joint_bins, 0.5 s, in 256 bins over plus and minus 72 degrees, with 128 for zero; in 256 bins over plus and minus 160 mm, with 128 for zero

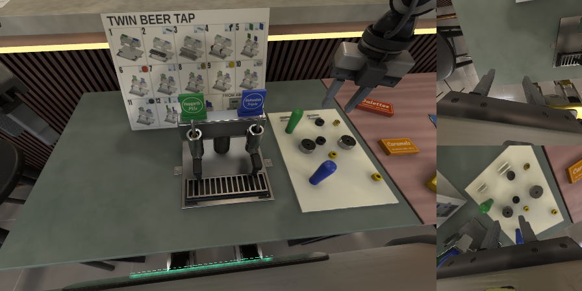R joints 109 70 -105 113 -82 91 -114, 391 -315 150, -1 1 -100, -40 -92 0, 39. L joints 96 72 -74 128 -75 106 -142, 321 273 210, 0 0 -100, -35 -94 0, 59. Torso joints 331. Base. Head -6 55. Camera 112 -8 427, 57 -6 -82, -10 -99 0

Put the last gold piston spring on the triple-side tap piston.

115 127 123 93 122 115 82 91 128 128 128 128 128 128 128 138 128 128 128 128 128 128
